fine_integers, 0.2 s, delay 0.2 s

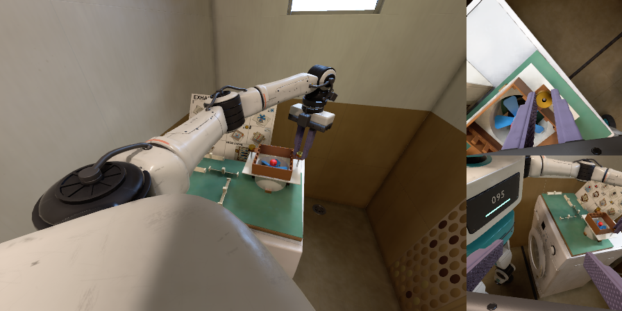R 334 -118 442, -26 77 -58, 92 38 8, 128. L 575 444 160, 0 -1 -100, 21 -98 0, 23. Base. Head 63 36. Camera 110 78 537, 37 72 -58, 89 -46 0
33437,-11848,44208,-12410,-19336,-7358,12800,57514,44416,15984,31187,3373,-73,2318,0,0,0,10947,6236

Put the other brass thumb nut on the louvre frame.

33461,-11847,44198,-12411,-19335,-7356,12800,57521,44401,15902,31187,3369,-96,3618,4,-1,-2,10942,6235
